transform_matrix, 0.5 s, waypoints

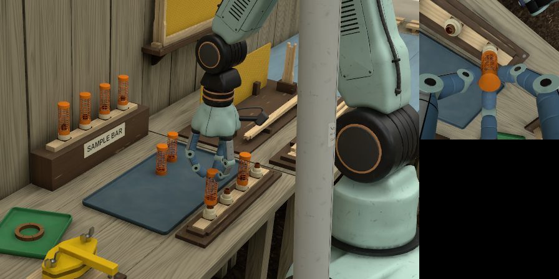R 306 40 131, 0 -1 -100, -42 91 -1, 21, tips 0 -18 147, 16 9 147, -16 9 146. Base. Camera -594 898 776, 66 -62 -42, -66 -75 7
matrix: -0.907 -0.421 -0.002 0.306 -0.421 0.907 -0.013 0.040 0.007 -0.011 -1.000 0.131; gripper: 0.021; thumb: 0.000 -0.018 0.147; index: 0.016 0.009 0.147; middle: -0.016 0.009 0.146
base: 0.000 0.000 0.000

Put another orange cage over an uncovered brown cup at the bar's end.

matrix: -0.907 -0.421 -0.002 0.306 -0.420 0.907 -0.014 0.040 0.007 -0.012 -1.000 0.111; gripper: 0.006; thumb: 0.000 -0.012 0.144; index: 0.008 0.004 0.143; middle: -0.009 0.004 0.143
